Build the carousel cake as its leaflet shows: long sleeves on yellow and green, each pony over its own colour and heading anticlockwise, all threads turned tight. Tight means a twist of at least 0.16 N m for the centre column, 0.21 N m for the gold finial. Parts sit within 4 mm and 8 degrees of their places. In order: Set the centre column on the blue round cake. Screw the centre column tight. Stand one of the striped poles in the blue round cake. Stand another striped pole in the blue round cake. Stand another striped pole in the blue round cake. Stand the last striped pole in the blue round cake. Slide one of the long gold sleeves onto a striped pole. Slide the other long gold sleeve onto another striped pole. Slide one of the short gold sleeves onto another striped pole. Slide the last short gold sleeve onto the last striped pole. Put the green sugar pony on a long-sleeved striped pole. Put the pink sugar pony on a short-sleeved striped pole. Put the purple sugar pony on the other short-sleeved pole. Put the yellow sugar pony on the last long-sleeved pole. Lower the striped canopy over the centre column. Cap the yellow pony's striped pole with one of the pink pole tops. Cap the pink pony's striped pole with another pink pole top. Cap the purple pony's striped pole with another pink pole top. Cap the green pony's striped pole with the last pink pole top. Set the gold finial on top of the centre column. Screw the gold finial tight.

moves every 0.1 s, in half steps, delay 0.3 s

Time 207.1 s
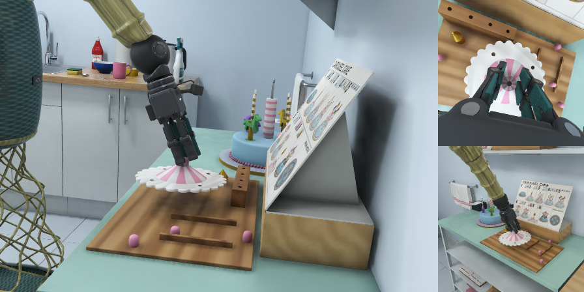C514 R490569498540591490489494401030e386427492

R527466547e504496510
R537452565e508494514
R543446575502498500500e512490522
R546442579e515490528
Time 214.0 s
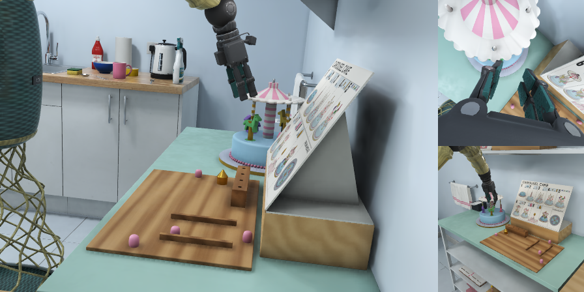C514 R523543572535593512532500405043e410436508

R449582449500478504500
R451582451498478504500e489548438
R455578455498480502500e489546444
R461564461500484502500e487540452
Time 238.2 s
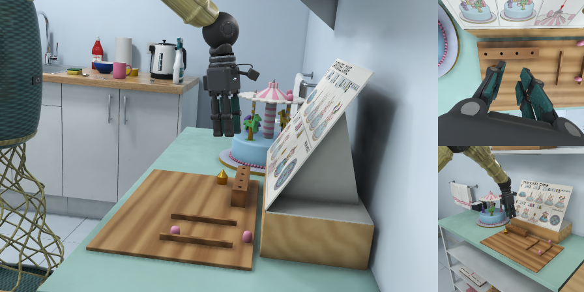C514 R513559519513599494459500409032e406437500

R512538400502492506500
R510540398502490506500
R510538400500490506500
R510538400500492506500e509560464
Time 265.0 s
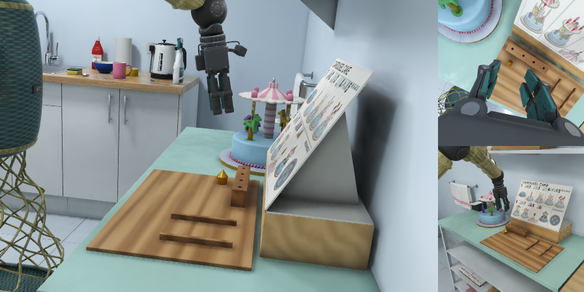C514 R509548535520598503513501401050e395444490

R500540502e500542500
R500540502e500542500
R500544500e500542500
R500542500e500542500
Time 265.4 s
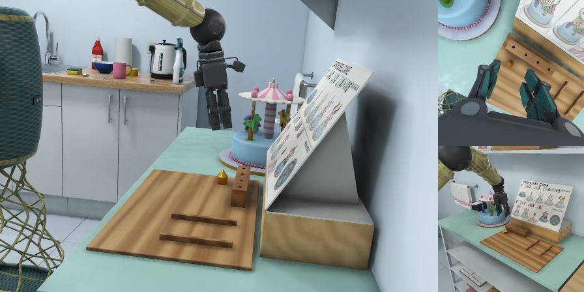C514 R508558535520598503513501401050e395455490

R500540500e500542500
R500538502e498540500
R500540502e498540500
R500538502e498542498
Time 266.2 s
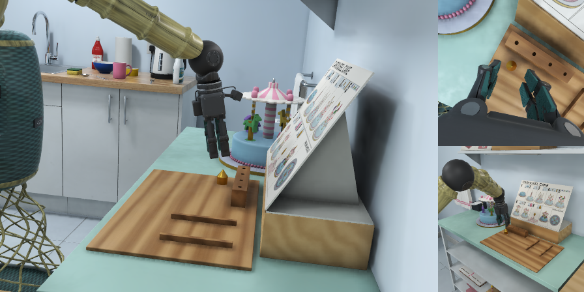C514 R509575535520598503513501401050e395471490

hold
hold
hold
R498524500
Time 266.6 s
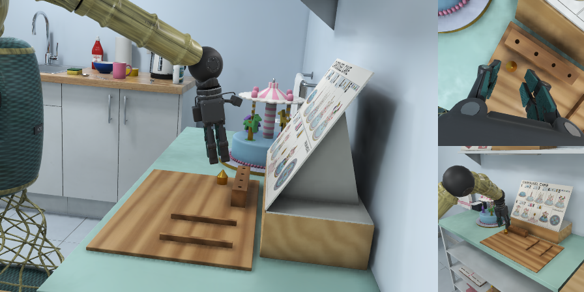C514 R509578535520598503513501401050e394475490

R498548500
R500558500e518514500
R500552502500500498500e518516498
R498540502e514512500
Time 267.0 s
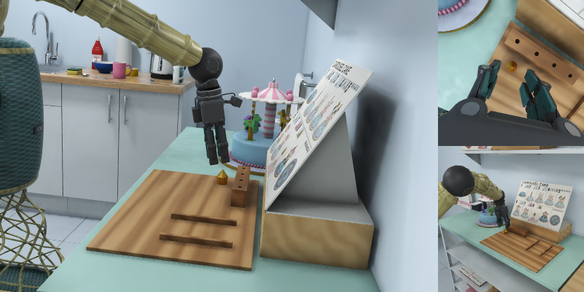C514 R508580535520598503513501401050e395476490

R498528500e510508502
R500514500e506504500
Re502502500
hold
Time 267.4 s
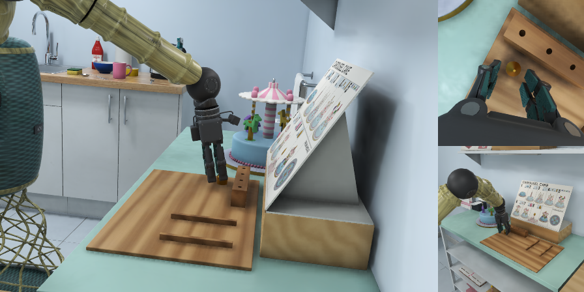C514 R508591535520598503512501401050e399479490

R500500502498500500460
R500500502498500500460
R500500502500500500460
R500500500500500500470
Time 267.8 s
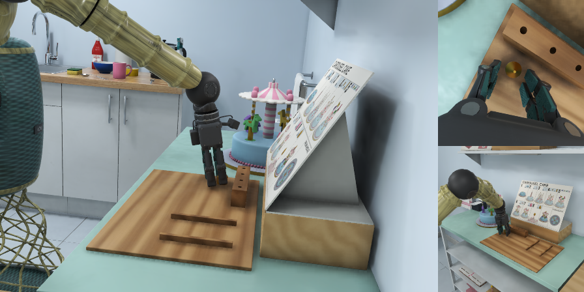C514 R508593535520598503512500401050e400479491

R500496500
R500482500
R498466500
R498458500
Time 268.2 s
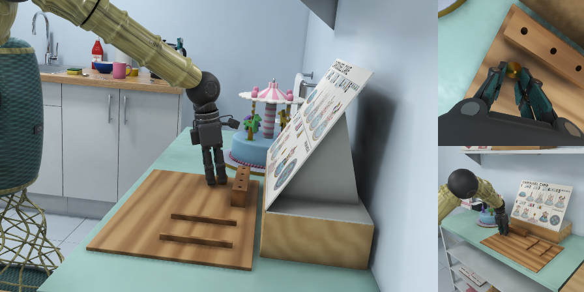C514 R508593535520598503513500401028e400479491

R500458502e486494492
R500468502e490498492
R500478500e494496498
R500488502e496496500
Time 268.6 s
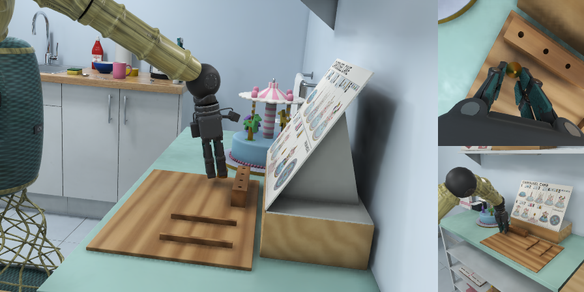C514 R508587535521598503513500401028e397477491

Re498498500
hold
hold
R506478518
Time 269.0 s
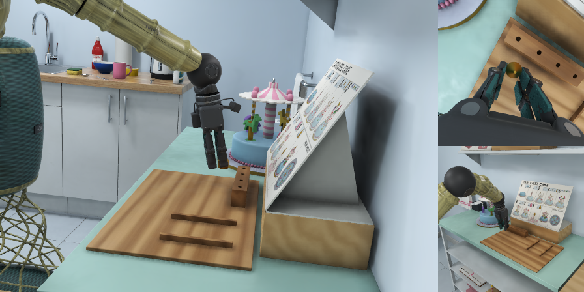C514 R508582535520598502513500401028e395476490

R513456540500502500500
R517438558500506500500
R519430568500506500500
R521426572500506500500e511474552
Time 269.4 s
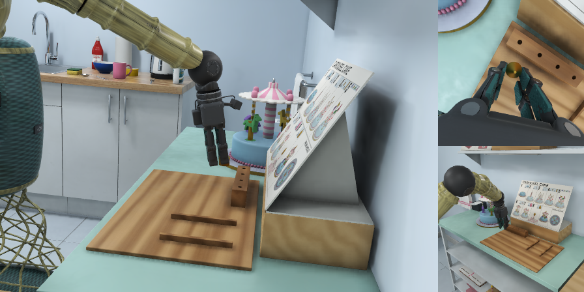C514 R510577539520598503512500401028e396474493

R521426572500506500500e511476550
R521426570500506500500e511476554
R519426572500506500500e511478556
R521426572500504498500
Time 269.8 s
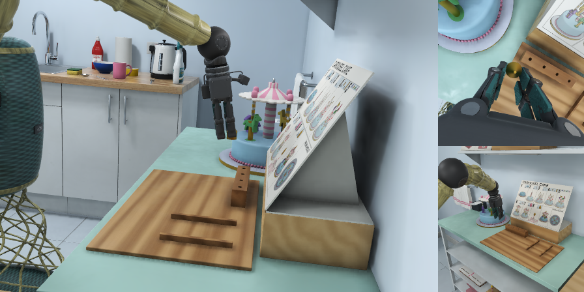C514 R514564552520598501508500400028e398469502

R521426570500504498500
R521424570500506500500
R523426572500506500500e517488562
R533436571500506500500e527498563
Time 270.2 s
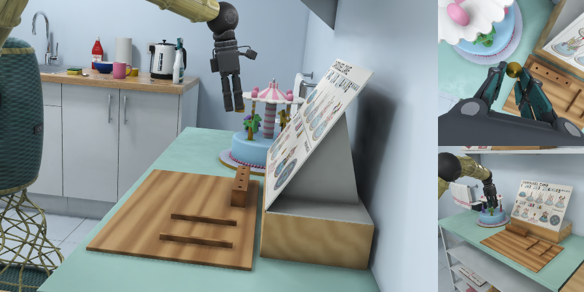C514 R519547567521598500504500400028e400464514

R545450569500508500500e537506569
R561462567500508498500e549518577
R571468565500508498500e558530581
R571474559500506498500
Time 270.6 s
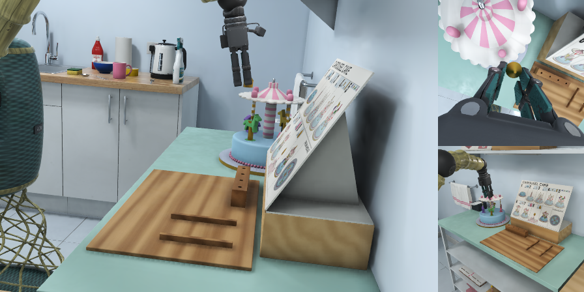C514 R527531584520598499498500400028e407462532

R563480551500506498500
R543492535
R524504520500502498500
R510508504500502498500
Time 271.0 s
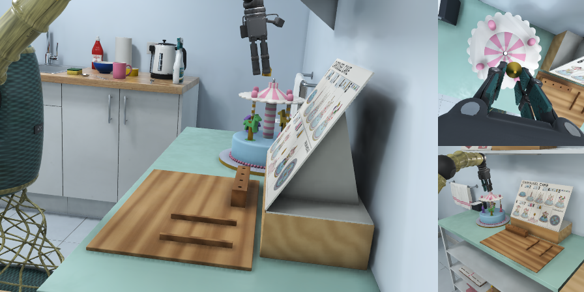C514 R540525596520598498493500400028e417468545

R504508500
hold
hold
hold
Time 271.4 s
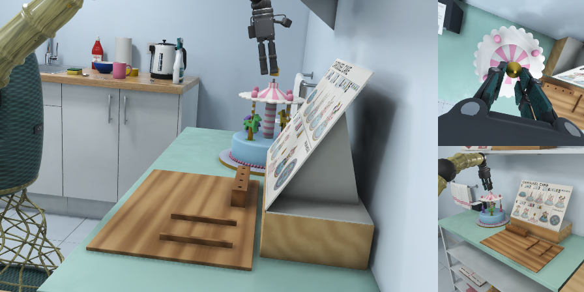C514 R545526600521598498491500400028e422472553

hold
R498502500
R498506500
R500506500
R500506500
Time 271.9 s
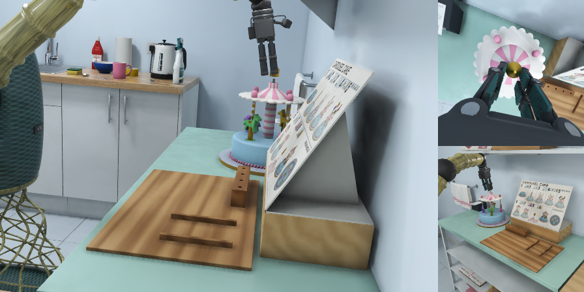C514 R545526600521598498491500400028e422472553

R500512500
R500516500
R500512500
hold
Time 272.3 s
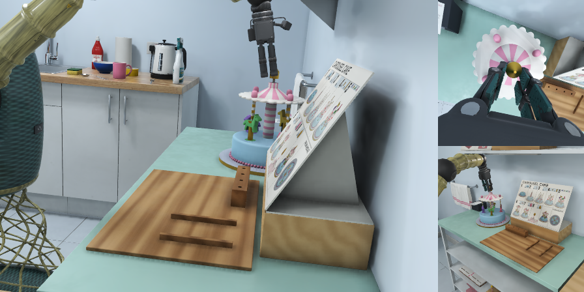C514 R545528600521598498491499400028e422472553

hold
R500502500500500500517
hold
hold
hold
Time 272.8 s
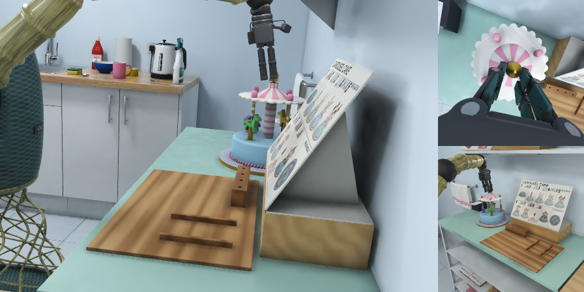C514 R545530600521598498491500400028e422473552

R502500500500500504500
R506502500500500512500
R512506500502500516500
R514506502502500516500
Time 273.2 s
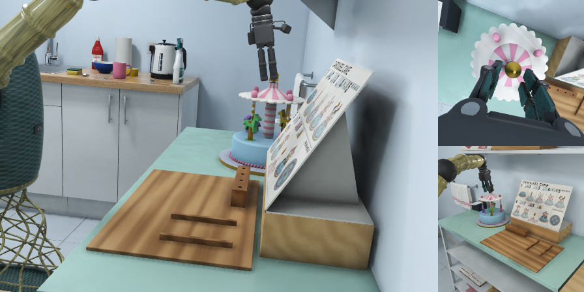C514 R545530600521598498491500400045e422473552

R512504500502500516500
R510502500502500516500
R510502500500500514500
R508500498500500510500
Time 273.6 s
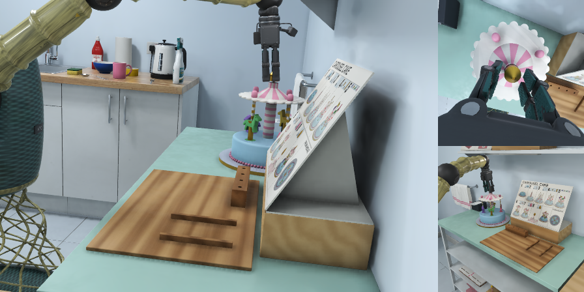C514 R547531600511599499491500400045e428480556

R504498500500500506500
hold
hold
hold
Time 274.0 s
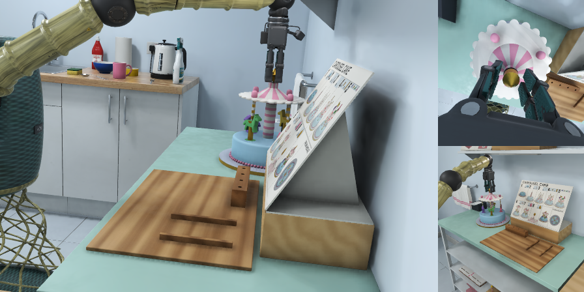C514 R549532599500600500491500400045e435489562

hold
R500498500500490500500
R500500500500474500500
R500500500500442500500
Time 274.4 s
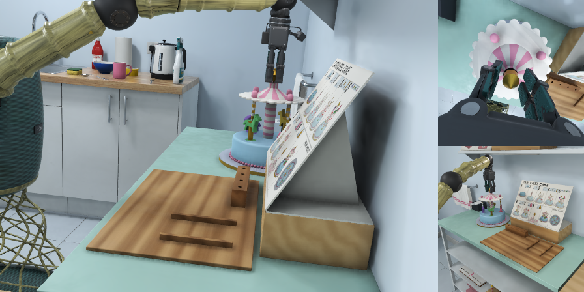C514 R549532599499600500492500400045e436490563

R500500500500412500500e504510484
R500500500500400500500
R500500500500400500500
R498500502500400500500
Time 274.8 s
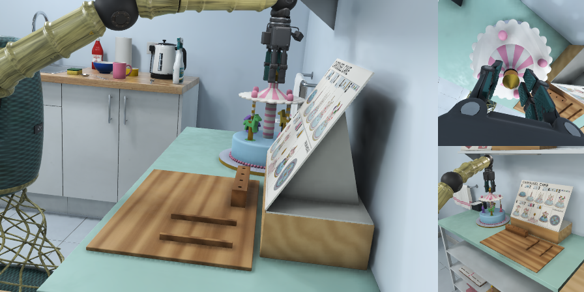C514 R549532599499600500524500403045e436490562

R498500502500398500500
R500500500500398500500e508514486
R500500500500398500500
R500500498500398500500
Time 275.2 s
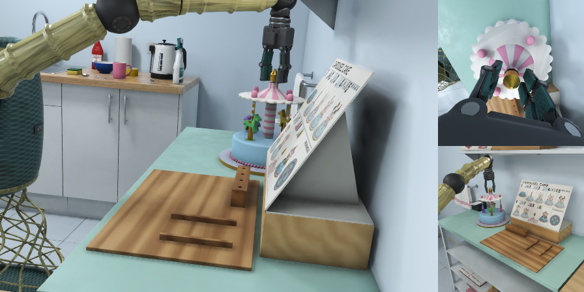C514 R549532600499600500585501447045e437492559

R498500500500398500500
R500500502500400500500
R500500500500400500500e508514492
R500500500500398500500
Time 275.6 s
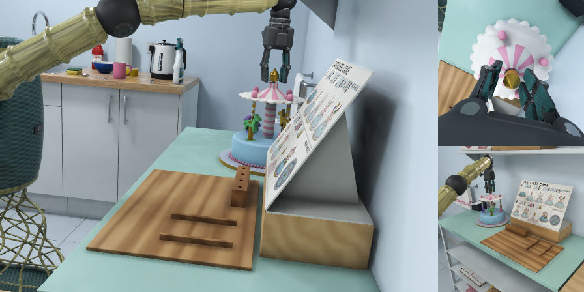C514 R549532599500600500595500531045e439495556

R500498500500398500500
R498498502500398500500
R498500502500406500500
R500500500500442500500
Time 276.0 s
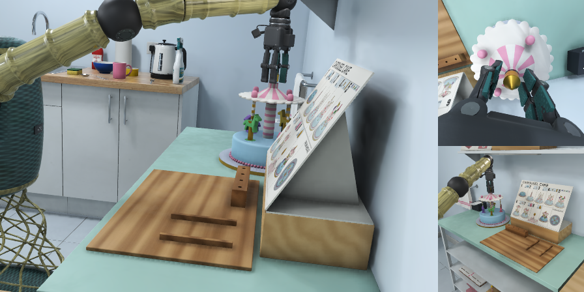C514 R549532599500600500555500584045e440497555

R500500500500480500500
hold
hold
R502498502
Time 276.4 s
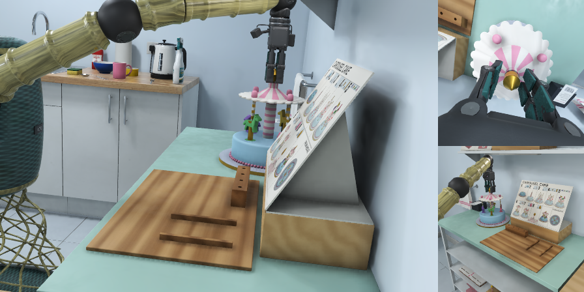C514 R549532599500600500503500600045e440498554

R504498504500500500460
R502500504500500500460
R500500500500500500460
R498498498500500500471
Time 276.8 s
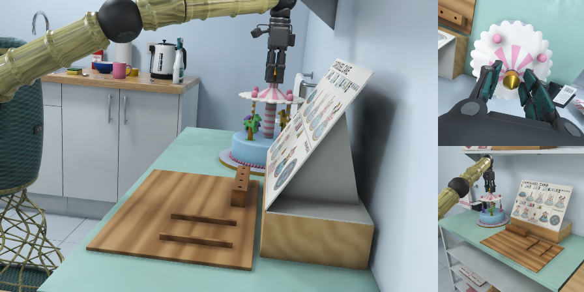C514 R550532600500600500503500600044e441498555

R498498500500508500500
R498498502500544500500e492484512
R500498502500582500500e486474522
R500498502500600500500
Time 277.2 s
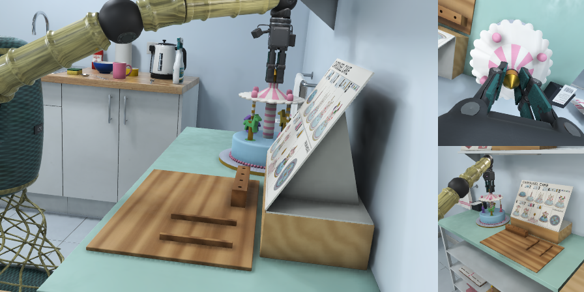C514 R550532600500600500504500600025e441498555

R498498502500602500500
R498498502500602500500
R500498502500602500500
R500498502500602500500
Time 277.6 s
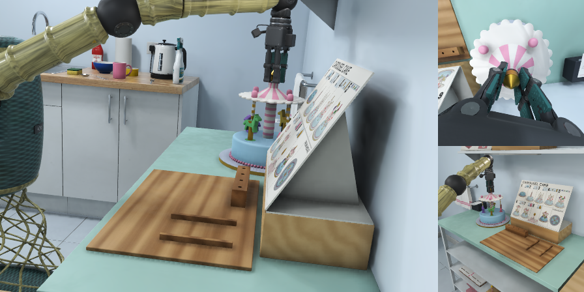C514 R550532599499600500568500574025e438494559

R500498502500604500500
R500498502500604500500
R500498502500602500500e496494510
R500498502500602500500
